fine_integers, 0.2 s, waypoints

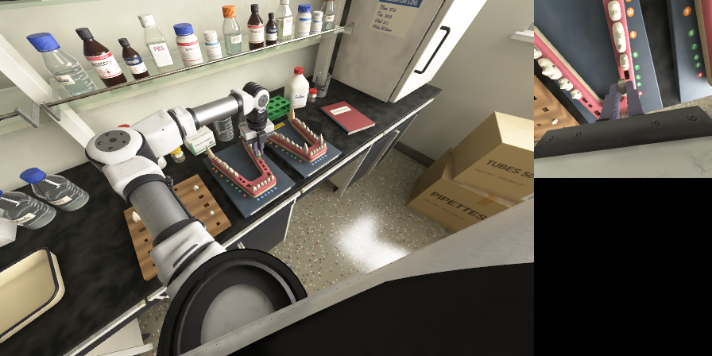R 734 -167 118, -1 0 -100, 17 -99 0, 13. Base. Camera 240 -26 611, 57 -21 -79, -34 -94 0
73389,-16727,11759,-31269,-2645,78,1259,0,0,0

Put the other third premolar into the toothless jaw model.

73436,-17478,11359,-31389,-2104,135,873,-5,15,0
